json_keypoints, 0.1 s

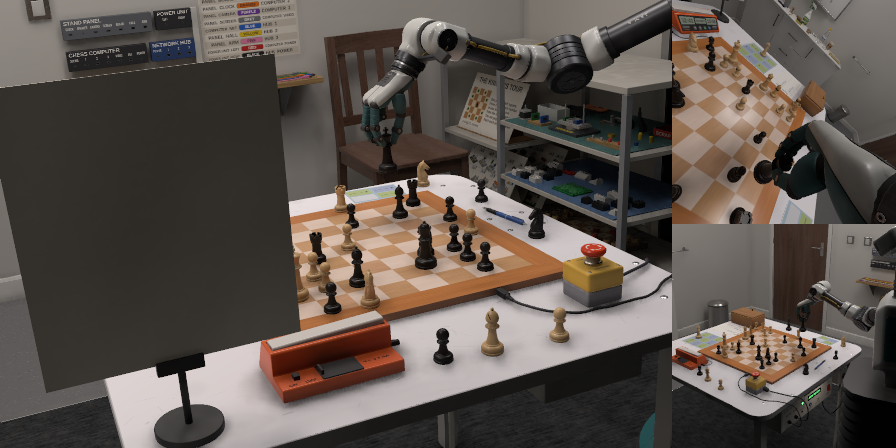R 532 -614 177, 0 -1 -100, 97 -25 0, 14, tips 16 33 124, 24 61 125, 7 62 125, -10 41 59, -21 41 53. Base. Camera 1660 635 591, -58 -74 -33, -77 63 -7
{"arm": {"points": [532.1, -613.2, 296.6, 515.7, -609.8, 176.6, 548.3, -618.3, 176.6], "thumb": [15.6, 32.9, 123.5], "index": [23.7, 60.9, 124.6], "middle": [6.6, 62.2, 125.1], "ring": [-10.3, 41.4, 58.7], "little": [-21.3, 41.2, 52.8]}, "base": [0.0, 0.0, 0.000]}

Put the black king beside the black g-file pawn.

{"arm": {"points": [537.0, -569.5, 300.5, 526.8, -568.0, 180.5, 546.8, -569.7, 180.5], "thumb": [15.5, 36.8, 122.4], "index": [23.5, 60.0, 124.4], "middle": [6.4, 59.0, 124.2], "ring": [-10.5, 41.6, 58.5], "little": [-20.9, 41.2, 52.6]}}
